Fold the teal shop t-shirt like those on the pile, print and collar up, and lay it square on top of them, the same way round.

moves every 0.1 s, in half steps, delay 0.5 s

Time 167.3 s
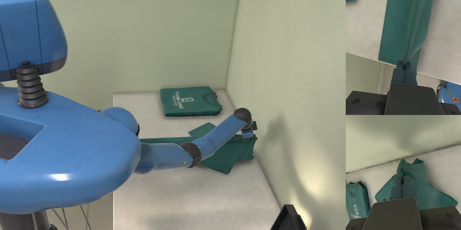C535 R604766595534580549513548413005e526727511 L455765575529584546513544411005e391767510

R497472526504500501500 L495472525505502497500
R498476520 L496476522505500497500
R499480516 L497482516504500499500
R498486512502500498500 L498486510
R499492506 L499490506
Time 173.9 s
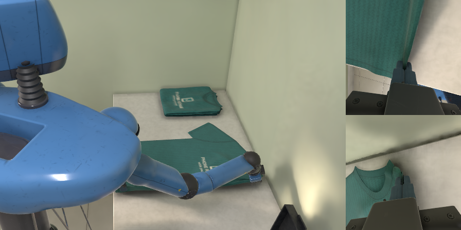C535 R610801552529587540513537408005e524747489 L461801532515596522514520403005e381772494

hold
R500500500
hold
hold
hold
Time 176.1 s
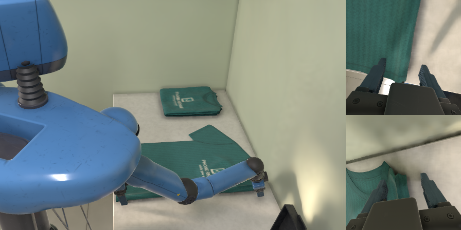C535 R612802542529589536513533407068e523749484 L462804524516598510514508401068e381772494

R500474498491502496500 L500474500496500499500
R498476500491502496500 L500474502496500499500
R498476502491500496500 L501474506496500497500
R495478503489500496500 L500476508497500493500
R494476507489500496500 L502476511498500491500
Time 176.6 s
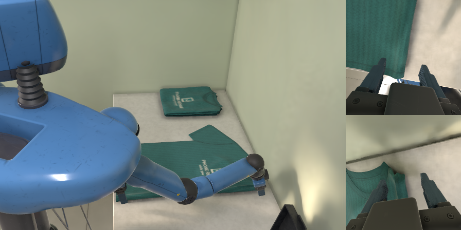C535 R612798540531590531514529405068e523749485 L462800523516598507514505401068e382772495

R494480507491500496500 L500480510497500493500
R494486507493502496500 L500484510499500494500
R497492504 L501492506
R500496500498500500500
hold
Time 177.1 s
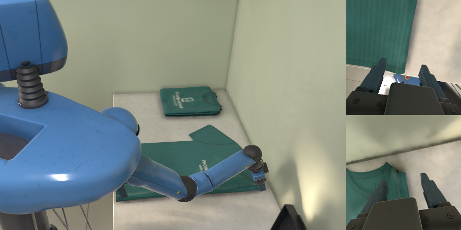C535 R611791541535591522514518403068e522748488 L462792525521598504514501401068e384771496

hold
hold
B503501502
B509503504
B516505507
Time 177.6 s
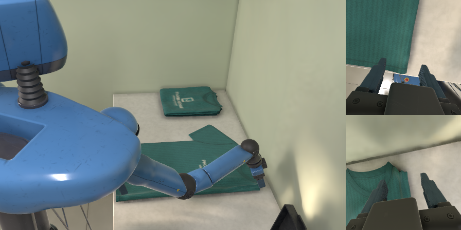C535 R610789542537591518514514402068e522748489 L462790526524597503514500401068e384771497

L499500504 B522507510
B527509513
B530510515
B533511516
B535512517
B534512517
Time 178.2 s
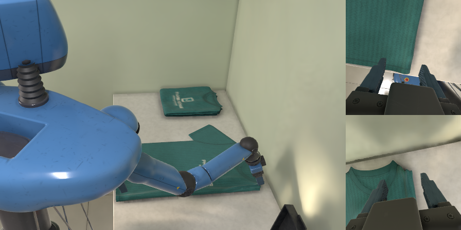C535 R609788549536591519515514402068e521748498 L461790531523597504516500401068e383771503

L500500502 B533511516
B531510515
B527509513
B522508511
B517506508
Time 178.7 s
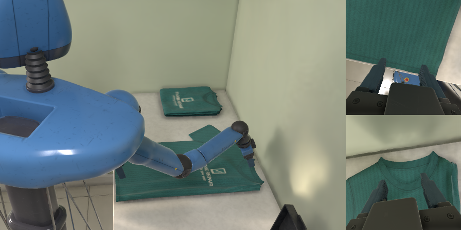C535 R603789577535591521521514403068e518748519 L456790551523597505521500402068e380771517

B511503505
hold
hold
hold
hold
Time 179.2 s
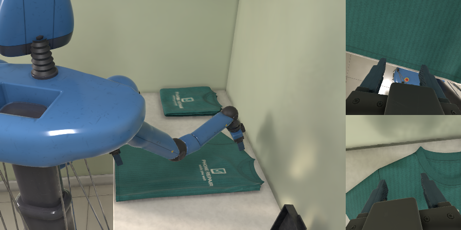C535 R595789605534591522526514404068e514748541 L451790571523597506526500403068e376771532

hold
hold
R502500502 L501500504
R504502501498502500500 L502502509500502500500
R506504501496504499500 L503504517500504502500
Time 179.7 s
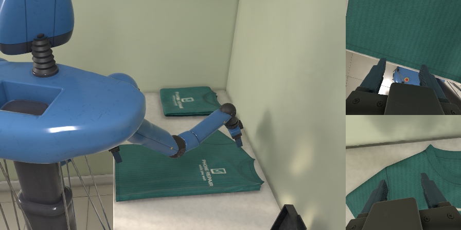C535 R594789608534591523527514405068e513748545 L450790573523597506527500404068e376771534

R507504506495506497500 L503506525500506502500
R511508508495508497500 L504510529500506502500
R511514508492508498500 L505512534500506502500
R511516506492508498500 L506514532500506502500
R509516506494506499500 L504516529500506502500
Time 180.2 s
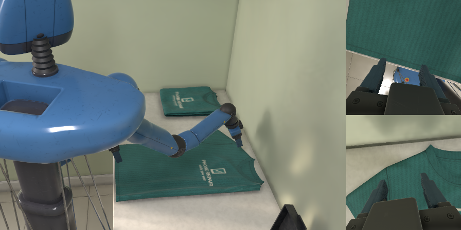C535 R595789609534591522526513404068e514747546 L450790575523597506526500404068e376771535

R507518504494506499500 L505518527
R507520506 L503520525500504500500
R505522505496504499500 L501520523500506500500
R505524503496504499500 L504522521
R504526503496502499500 L503524517502502500500
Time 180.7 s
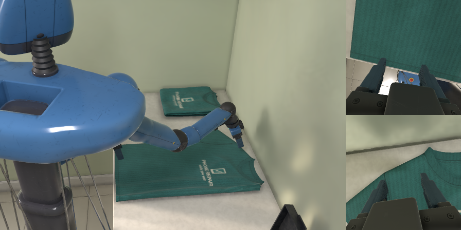C535 R597792611537592514520507402068e516743550 L451793583521598504521500402068e379770539

R504526501496502499500 L501526515502504500500
R502526500 L500526510
R502522500 L500522508
R500516500 L501516506
R502508500 L500510502
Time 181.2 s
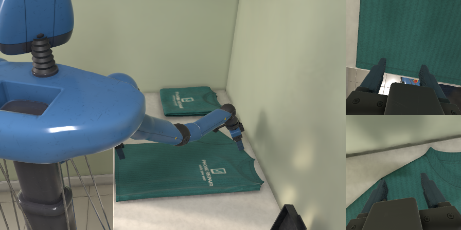C535 R599799612538592508515502401068e518737554 L452800590521598503516499401068e381769542

R500504500498500500500
L500500500
hold
R500500500
hold
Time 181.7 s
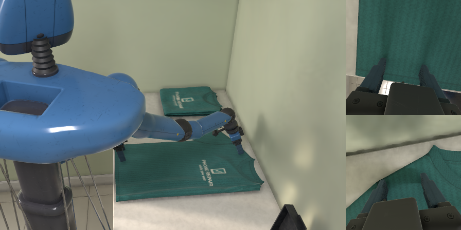C535 R600805612538592506514500401068e520734556 L453806593520598503515500401068e380769542

hold
L500500500
R500504500 L500504500
R500510500 L500510500
R498512500 L498512500
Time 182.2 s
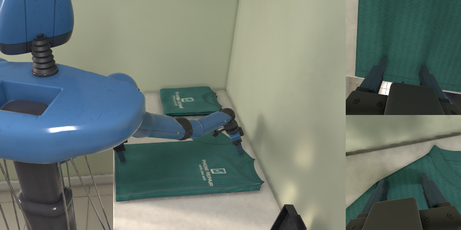C535 R600806612539592505514499401068e520733557 L452806593521598503515500401068e380769542

R500512500 L498510500
hold
L500508500
R498510498
R498510498
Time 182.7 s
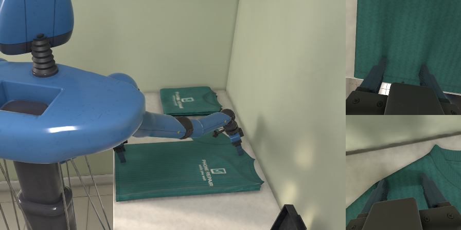C535 R600807613539592505515500401068e521732557 L453808593521598503515500401068e380769542

L500506500
hold
hold
hold
hold
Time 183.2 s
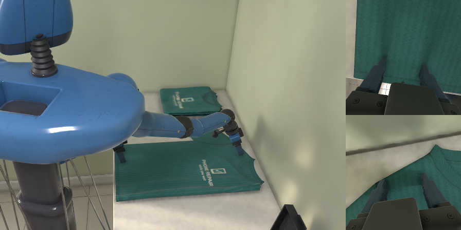C535 R600807613539592506515500401068e521731557 L452808593521598503515500401068e380769542

R498510498500500500496 L500506500500502500496
R499510496 L500506498
R499510494500500502490 L501506496500500502490
R500510492 L501506494
R500510490500502502490 L502506492500500500490
R500510492500500500494 L502506492
R500510492500500500490 L502506492498500500494
R500510492 L502506492
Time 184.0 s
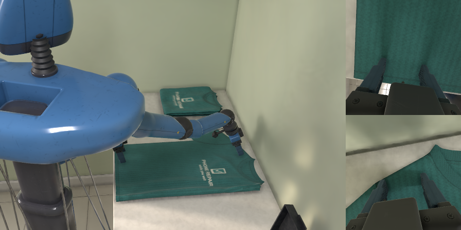C535 R600807612539592506515500401068e521732557 L452808592521598503514500401068e380769542

R500510492498500502493 L499506494500500502494
R500512492 L499506494
R500510492500500502494 L502508492500500502494
R500510490 L502508492
R500512492500500500494 L500506492498500500494
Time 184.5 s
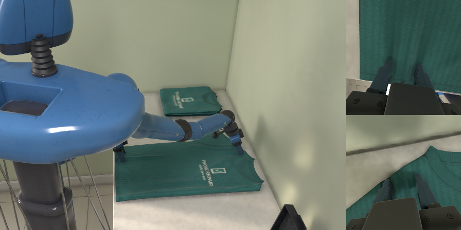C535 R600807611539592506514501401048e520735555 L453808591521598503514500401047e380769541

R500512492 L500506492
R500510492498500502494 L501508494500500500494
R500512490 L502508492
R502512492500500502494 L500508492500500502494
R500510490 L500508492
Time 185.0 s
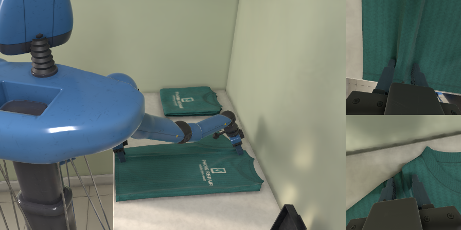C535 R600807609539592506514500401030e519737554 L453808589521598503514500401029e379770540

R500510490500500500495 L502508492498500502494
R500512490 L502508492
R500512492498500502496 L499508494498500500496
R500512490 L500506492
R502510492498500500495 L502508492
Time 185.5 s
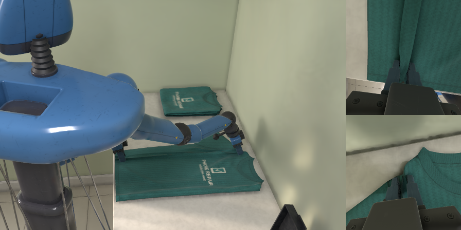C535 R601807608539592506514500401017e519737553 L453808588521598504514501401017e379770539

R502512490 L502508492
R500512490500502502500
L499506494
hold
L500508498
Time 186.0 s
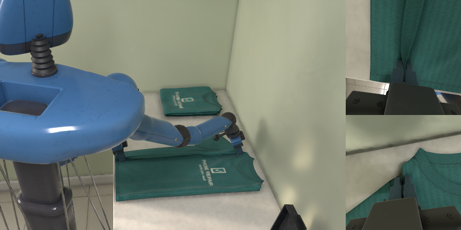C535 R601807606539592506515500401005e518740551 L453808586521598503515500401007e379770539

hold
hold
hold
hold
R499510496 L501506496
